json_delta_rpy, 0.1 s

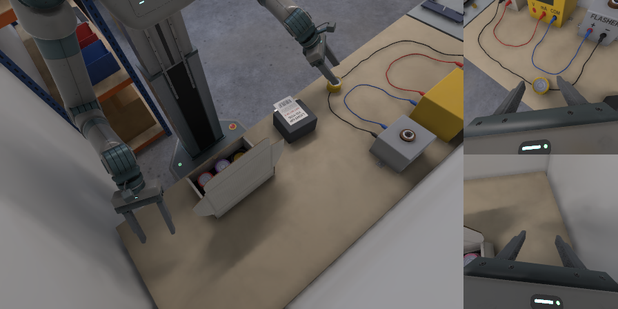R 466 -395 113, 52 -21 -83, -38 -93 0, 80. L 372 453 92, 44 39 -81, 66 -75 -1, 85. Base. Camera 818 -243 908, -46 19 -87, 60 79 -14

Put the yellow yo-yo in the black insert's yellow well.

{"left": {"position": {"x": 0.2, "y": 1.0, "z": -3.0}}}
